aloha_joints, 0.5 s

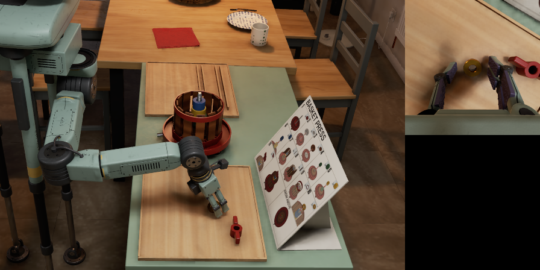R joints 90 86 -83 103 -83 77 -24, 694 -263 39, 31 23 -92, 58 -81 0, 65. Torso joints 584. Base. Camera 650 -1496 1187, -1 81 -59, 100 6 7
[1.572, 1.499, -1.454, 1.792, -1.454, 1.335, -0.420, 0.55, 0.584, 0.000, 0.000, 0.000]

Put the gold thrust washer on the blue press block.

[1.573, 1.495, -1.460, 1.793, -1.459, 1.331, -0.421, 0.21, 0.584, 0.000, 0.000, 0.000]
